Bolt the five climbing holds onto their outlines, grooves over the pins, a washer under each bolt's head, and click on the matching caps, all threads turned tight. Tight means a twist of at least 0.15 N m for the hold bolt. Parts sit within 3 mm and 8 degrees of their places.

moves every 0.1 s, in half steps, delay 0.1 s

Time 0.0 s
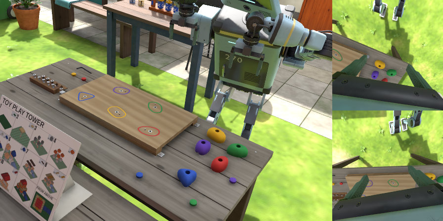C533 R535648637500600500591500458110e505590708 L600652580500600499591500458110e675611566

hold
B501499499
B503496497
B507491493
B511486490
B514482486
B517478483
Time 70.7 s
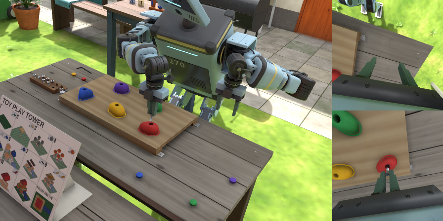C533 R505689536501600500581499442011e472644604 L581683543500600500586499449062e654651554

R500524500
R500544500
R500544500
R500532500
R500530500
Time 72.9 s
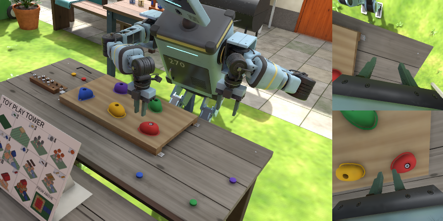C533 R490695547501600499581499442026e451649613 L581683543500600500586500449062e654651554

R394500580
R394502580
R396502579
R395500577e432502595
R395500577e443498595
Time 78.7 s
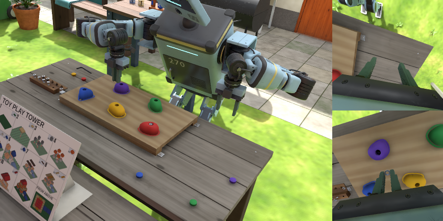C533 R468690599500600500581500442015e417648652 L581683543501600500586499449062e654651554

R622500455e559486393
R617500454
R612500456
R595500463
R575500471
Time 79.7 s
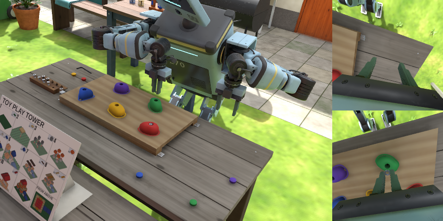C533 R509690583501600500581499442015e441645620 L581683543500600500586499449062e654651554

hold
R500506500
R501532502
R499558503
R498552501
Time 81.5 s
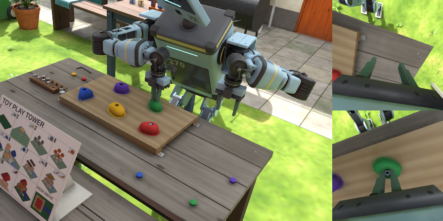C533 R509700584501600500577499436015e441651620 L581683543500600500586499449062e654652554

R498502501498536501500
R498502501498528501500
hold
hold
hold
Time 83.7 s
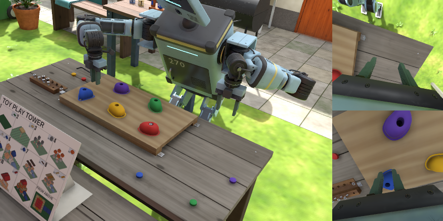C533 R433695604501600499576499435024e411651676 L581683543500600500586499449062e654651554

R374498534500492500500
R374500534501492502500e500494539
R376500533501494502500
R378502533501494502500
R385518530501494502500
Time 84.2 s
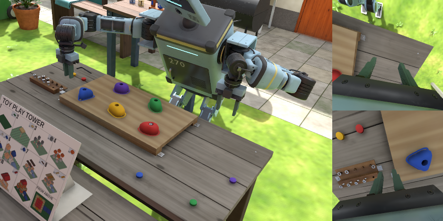C533 R399695613501600500580499439024e411651688 L581683543500600500586499449062e654651554

R395530528
R414538523498498501500
R437538516498498501500
R461530509501498502500
R475520503
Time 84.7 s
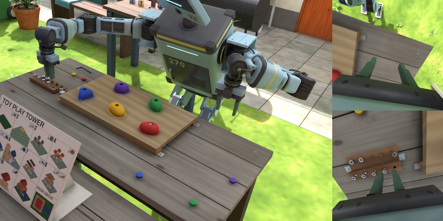C533 R376703620501600499581499442024e411654689 L581683543500600500586499449062e654651554

R489510500
hold
hold
R500508500
R500518500
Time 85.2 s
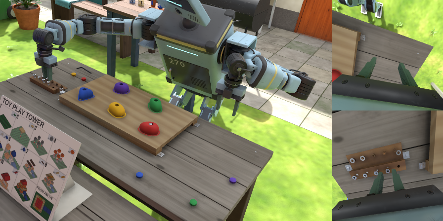C533 R374705620500600500582500442024e411654688 L581683543500600500586499449062e654651554

R500524500e501502502
R502522499e501500502
hold
R500504500500500500484
hold
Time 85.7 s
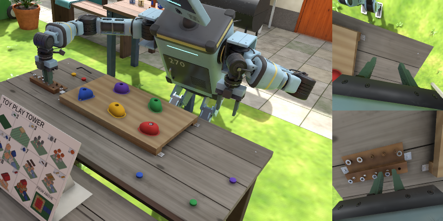C533 R374710620500600500581500442017e411655688 L581683543500600500586499449062e654651554

hold
hold
R500496500
R500470500500500500497
R506438498
R533418491
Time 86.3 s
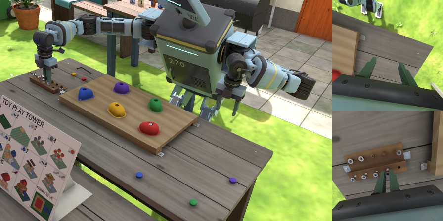C533 R374706620500600500581500442011e411654688 L581683543501600500586499449062e654651554

R564416483
R589432476
R607456471e499484498
R619480469e500488494
R624494467e500496483
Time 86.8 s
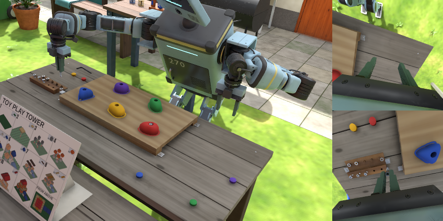C533 R395689614499600499581500442011e411650689 L581683543501600500586499449062e654651554

R628500465e499498470
R628502465e500500461
R627502468e502496454
R628500465
R628502465
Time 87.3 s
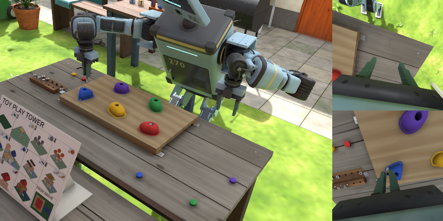C533 R432688605499600499581500442011e411648677 L581683543500600500586499449062e654651554

R628502465
R626500466e520492413
R626500466e528488406
R626500466e532488406
R627502468e541490402
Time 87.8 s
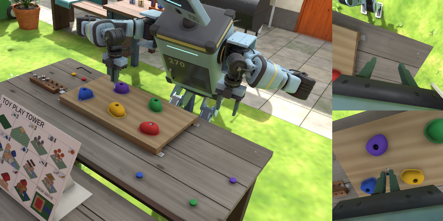C533 R466689596500600500581500442011e417646653 L581683543501600500586499449062e654651554

R626498466
R624500467
R617500469
R605500472
R586500477
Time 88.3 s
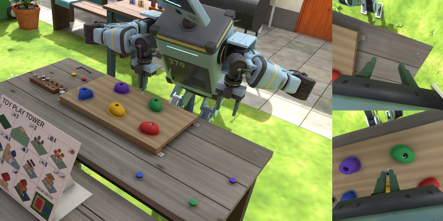C533 R498688587501600500581500442011e433644628 L581683543501600500586499449062e654651554

R568500482e547490456
R544500487
R527500492
R512500498
hold
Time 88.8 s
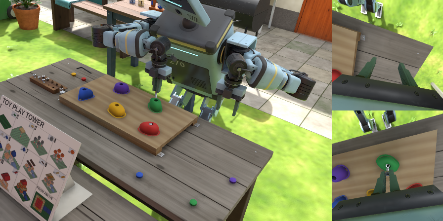C533 R509688584501600500581499442011e441643620 L581683543501600500586499449062e654651554

hold
hold
hold
R497520499
R497536499
R497532499
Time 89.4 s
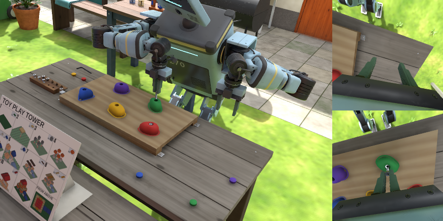C533 R509692584501600500582499442011e441645621 L581683543500600500586499449062e654651554

R500518500
R500510500
R500508500
R500508500
R500508500
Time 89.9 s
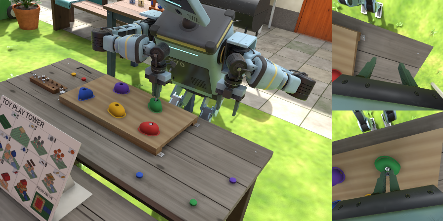C533 R509696584501600500581499442011e441647621 L581683543500600500586499449062e654651554

R503506501
R503506501
hold
R500506500
hold
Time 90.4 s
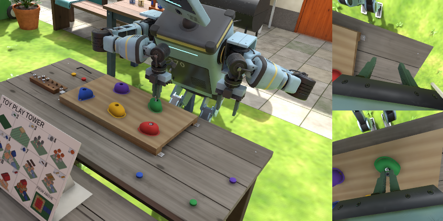C533 R509696584501600500581499442011e441647620 L581683543500600500586499449062e654651554

hold
R500502500
R500500500
R500498500
R503498501
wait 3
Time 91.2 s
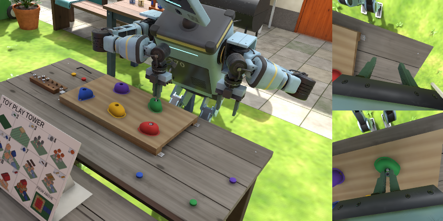C533 R510696584501600500581499442011e441647620 L581683543500600500586499449062e654651554

R500490500
R500478500
R500466500
R498462501
R498476501
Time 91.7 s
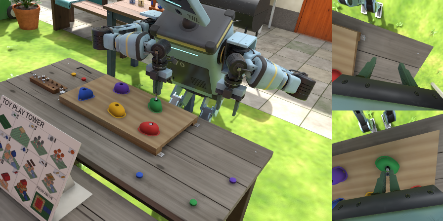C533 R509689584501600500582499442011e441644620 L581683543500600500586499449062e654651554

hold
hold
R501524497
R502544499e499520498
R501546502e496516501
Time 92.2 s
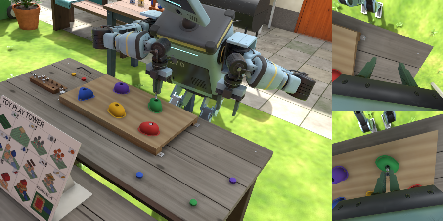C533 R510693584501600500582499442011e441646620 L581683543500600500586499449062e654651554

R500534500e496514501
R500528500
R500530500
R500518500
hold
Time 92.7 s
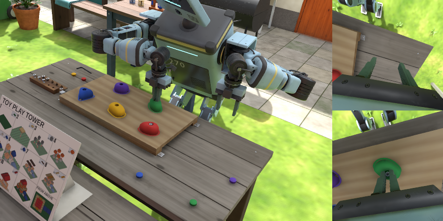C533 R510700584501600500581499442011e441649620 L581683543500600500586499449062e654651554

hold
R500500500
R500498500500500500507
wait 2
R500498500
R496496501500500500508
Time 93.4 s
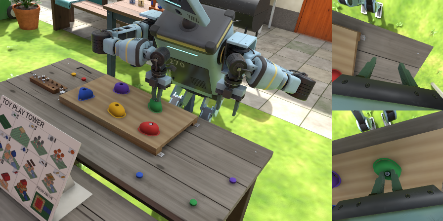C533 R510700584501600500581499442018e441649620 L581683543500600500586499449062e654651554

R472480511
R440466523
R408472534
R387490542
R379498547e421502606
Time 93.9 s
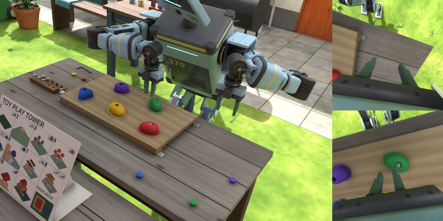C533 R498695589501600499581499442026e432647629 L581683543500600500586500449062e654651554

R377500548
R379500547
R379500547
R379500547
R379500547e473502613
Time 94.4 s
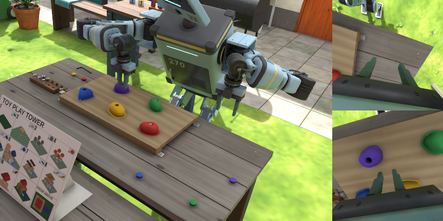C533 R462695603501600499582499442026e413650666 L581683543500600500586500449062e654651554

R379500547e483498610
R379500547
R379500547
R379502547
R379500547
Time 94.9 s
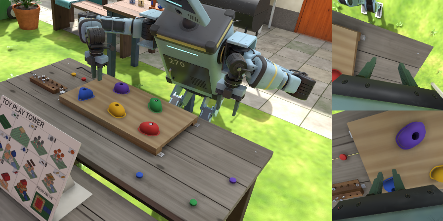C533 R430695615501600499581499442026e411651692 L581683543500600500586499449062e654651554

R379500547
R379500547
R379500547
R379500547
R381504546e501494513
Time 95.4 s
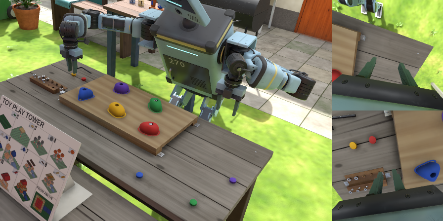C533 R397695628500600499581499442026e413652704 L581683543500600500586499449062e654651554

R386520542
R393536540
R410554533
R430564525
R461558511
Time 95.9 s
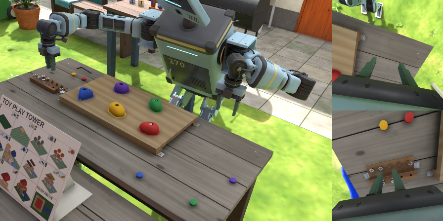C533 R369704639500600500581499442026e413653703 L581683543500600500586499449062e654651554

R487542501
R499522498
hold
hold
hold
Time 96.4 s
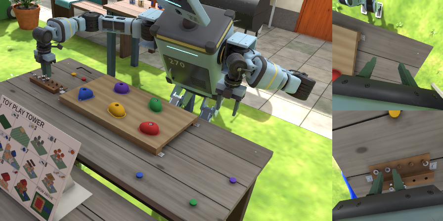C533 R366711640500600500581500442026e413655702 L581683543500600500586499449062e654651554

R499510498
R500518500
R502522499
R500520500
R500514500
hold
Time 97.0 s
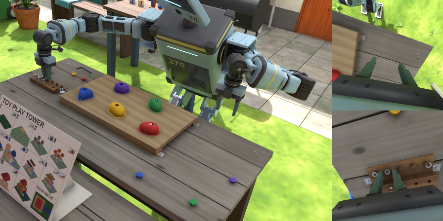C533 R366716640500600500581500442026e413656702 L581683543500600500586499449062e654651554

hold
R500500500500500500486
hold
hold
hold
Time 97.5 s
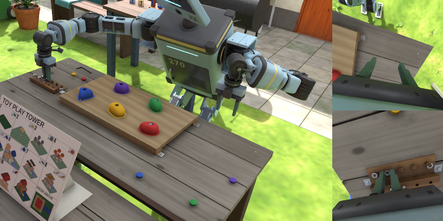C533 R366716640500600500581500442015e413656702 L581683543500600500586499449062e654651554

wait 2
R503460497
R512422491
R539408472
R565416451e498478490
R581426438e496480478
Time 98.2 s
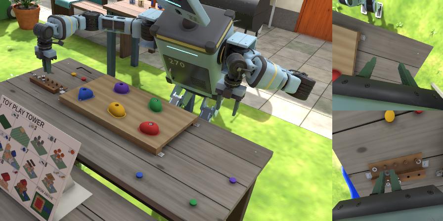C533 R371701636499600499581500442015e412652701 L581683543501600500586499449062e654651554

R588440434e495482470
R595464431e494488464
R600482427
R603494423
R604498421
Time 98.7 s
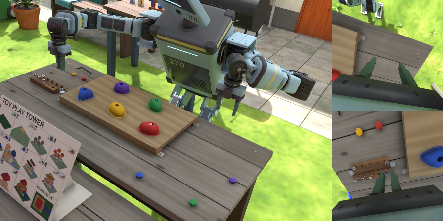C533 R394690620499600500581500442015e411649694 L581683543501600500586499449062e654651554

R605502423
R605502423e503490426
R602500421
R604498421
R605502423
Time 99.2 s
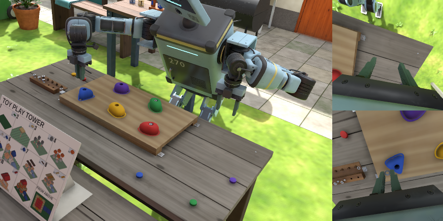C533 R424690597500600500581500442015e412648669 L581683543501600500586499449062e654651554

R603500423
R601500424e533494403
R600500427e539488407
R590500435e543488417
R578496442
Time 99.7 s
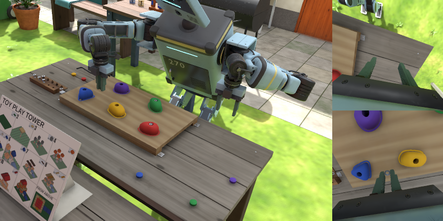C533 R452690576500600500581500442015e421646644 L581683543500600500586499449062e654651554

R562502454
R548502464
R531500475
R518500486
R509500495
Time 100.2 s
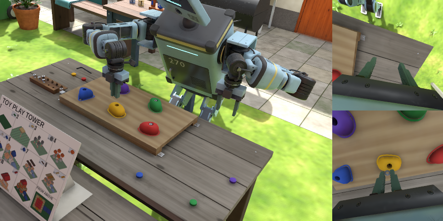C533 R465690566501600500581499442015e429646633 L581683543501600500586499449062e654651554

hold
hold
hold
hold
R498532501
R498560501
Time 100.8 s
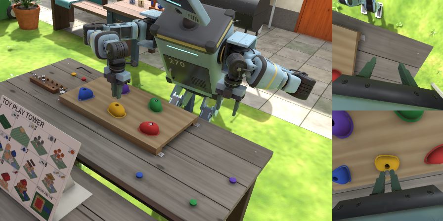C533 R466692566501600499581499442015e429647633 L581683543500600500586499449062e654651554

R498556501
R499530498
R502512499
hold
hold
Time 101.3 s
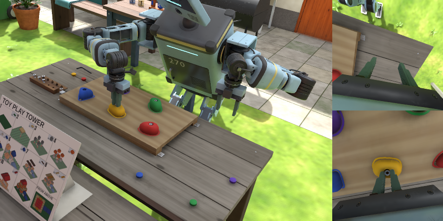C533 R466700566501600499581499442015e428652633 L581683543500600500586499449062e654651554

hold
R498500501500478500500
R500500500500460500500e497494503
R500500500500468500500
hold
hold
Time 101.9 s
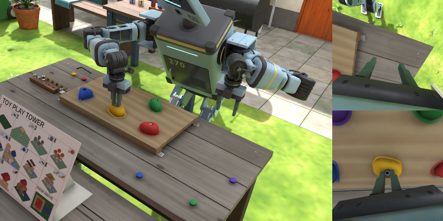C533 R466700566501600499591499459015e428651633 L581683543500600500586499449062e654652554

hold
R500500500500516500500
R500500500500528500500
R500500500500520500500
hold
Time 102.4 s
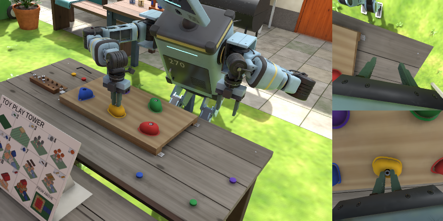C533 R466700566501600499587499450015e428651633 L581683543500600500586499449062e654651554

hold
R500500500500500500510
R500500500500500500504
R496498501500500500508
R474480516
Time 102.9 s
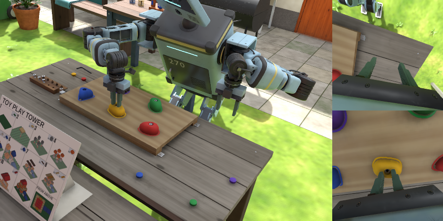C533 R466700566501600499585499448019e428651633 L581683543500600500586499449062e654652554

R446464532500502500500
R416472550
R397490561500502500500e451496584
R389500567500502500500e454498591
R389500567500502500500e461500593
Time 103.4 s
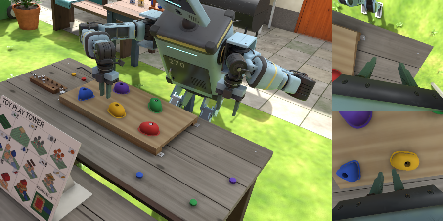C533 R449695576501600499585499447024e420650647 L581683543500600500586499449062e654652554

R389500567500502500500e468502590
R389502567502504499500e476502582
R388500565
R388500565501502502500
R389500567501502502500
